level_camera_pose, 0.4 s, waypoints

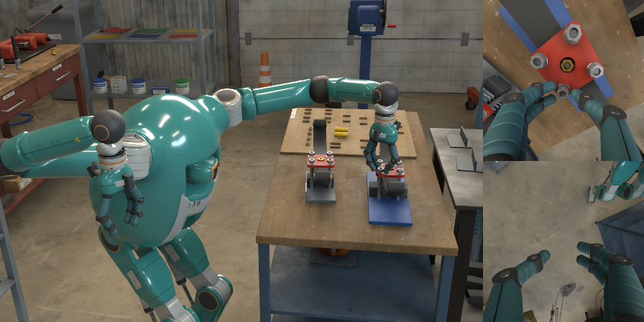R -292 653 1120, 0 100 0, 54 0 84, 40, tips 0 -29 145, 12 28 146, -12 28 146. L 401 761 1603, 0 100 0, 66 0 -75, 22, tips 0 20 145, 12 -19 147, -12 -19 146. Base. Camera 886, -1 41 91, 100 4 0
R427663530500600500554500584040t500500500i500500500m500500500 L600690651500600500566500425022t500500500i500500500m500500500 B500500500

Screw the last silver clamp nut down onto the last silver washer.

R427663530500600500554500584041 L600690651500600500599500511022t500499500
